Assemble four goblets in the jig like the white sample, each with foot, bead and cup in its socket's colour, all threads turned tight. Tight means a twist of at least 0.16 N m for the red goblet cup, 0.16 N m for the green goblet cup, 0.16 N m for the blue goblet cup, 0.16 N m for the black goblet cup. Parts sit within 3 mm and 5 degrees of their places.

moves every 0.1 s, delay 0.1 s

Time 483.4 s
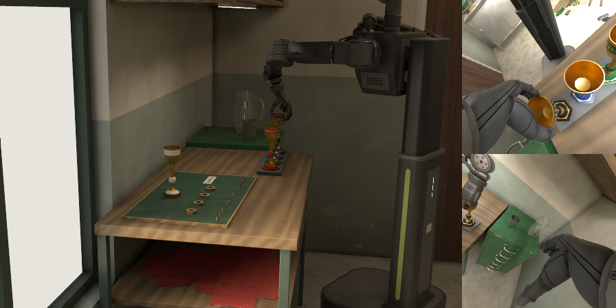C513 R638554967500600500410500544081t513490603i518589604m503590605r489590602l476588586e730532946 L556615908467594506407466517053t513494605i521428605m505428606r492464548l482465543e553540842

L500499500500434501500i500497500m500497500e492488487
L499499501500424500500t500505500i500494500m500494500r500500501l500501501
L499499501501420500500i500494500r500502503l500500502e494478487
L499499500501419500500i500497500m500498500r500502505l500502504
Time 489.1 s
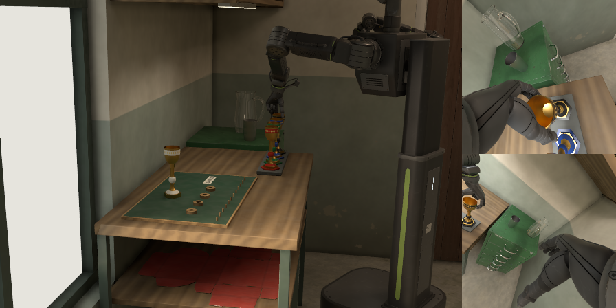C513 R638554967500600500410500543081t513490603i518589604m503590605r489590602l476588586e730532946 L556615907515594468542465416065t513499605i520422605m505422605r492466554l482467548e550528835

L499499497500418501500
L499499497500419501500l500500501e511501520
L499499496500419501500t500496500i500504500m500505500
L500500496500419501500e512506521
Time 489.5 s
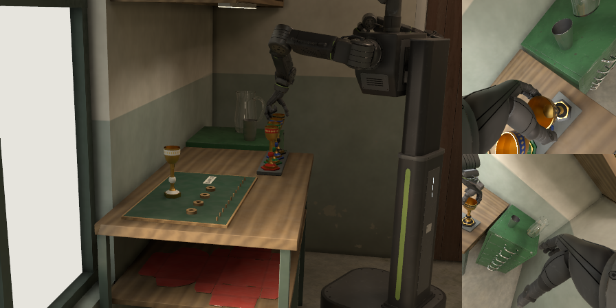C513 R638554967500600500410500544081t513490603i518589604m503590605r489590602l476588586e730532946 L556614908534594493592465480065t513499605i520422605m505422605r492467556l482467550e552527840

L502500496500432501500i500504500m500505500e511506519
L502500497500455500500t499496500i500504500m500505500
L501499497499478500500i500504500
Lt500499500i499500500m500501500
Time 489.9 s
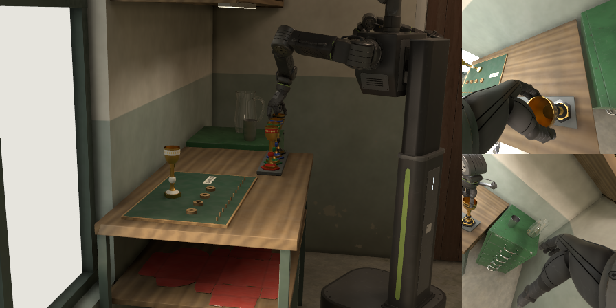C513 R638554967500600500410500543081t513490603i518589604m503590605r489590602l476588586e730532946 L556615908529594518580466549055t513495605i520427605m505427606r492467556l482467550e555528845

Lt501493500i499502500m500503499r500500499
Lt501483499i499507500m500508499r500500498l501500498
L501500499500504500500t502475496i499513499m500513497r500500497
L500500500500524500500t501479497i499512499m500512498
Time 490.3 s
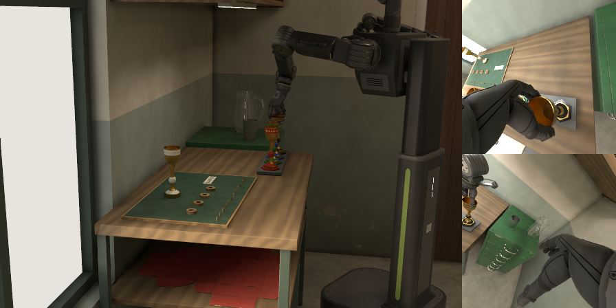C513 R638554967500600500410500543081t513490603i518589604m503590605r489590602l476588586e730532946 L556614908528594519577466554051t513491605i520428605m505429605r492467555l482467549e556529846

L500500500500548500500t501482497i499513499r500500498l500500498e494497490
L500499501500567499500t499488499i500509500m500510499r500500498
L501499501500577499500t499491499i500507500m500507499r500500498l500500498e490496483
L501499501500579499500t498494500i500505500m500506500r500500498l500500498
